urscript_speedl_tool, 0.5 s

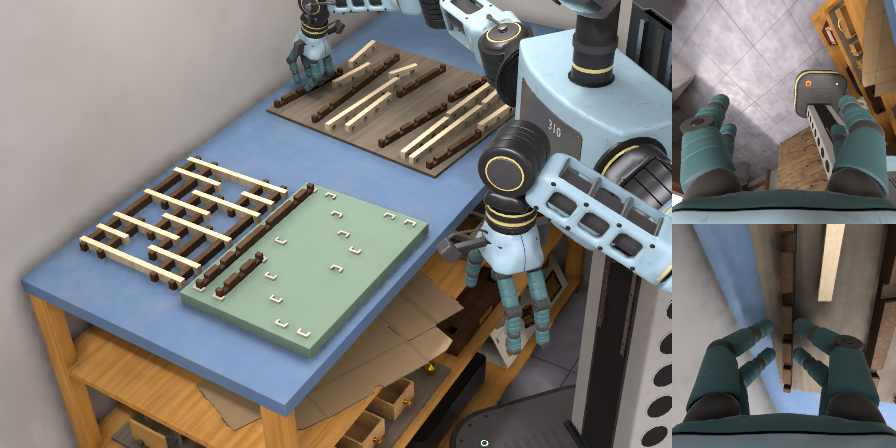R -123 1073 1990, -16 97 17, 67 23 -70, 20, tips 18 -18 131, 19 18 131, -19 17 131, -19 -18 131. L 166 825 913, 0 100 0, -30 0 96, 112, tips 19 65 131, 19 -65 131, -19 -65 131, -19 65 131. Base. Camera 1911, -3 60 80, 100 6 0

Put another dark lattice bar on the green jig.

speedl(in_tool([-0.001, 0.001, 0.011, 0.00, 0.00, 0.00]), a=5) # right
rq_move(213) # right
set_thumb([0.000, 0.005, 0.000]) # right
set_index([0.000, -0.005, 0.000]) # right
set_middle([0.000, -0.004, 0.000]) # right
set_ring([0.000, 0.005, 0.000]) # right
speedl(in_tool([0.000, -0.001, 0.000, 0.00, 0.00, 0.00]), a=5) # left
rq_move(0) # left
set_thumb([0.000, 0.000, 0.000]) # left
set_index([0.000, 0.000, 0.000]) # left
set_middle([0.000, 0.000, 0.000]) # left
set_ring([0.000, 0.000, 0.000]) # left
set_base([0.000, 0.000, 0.000])
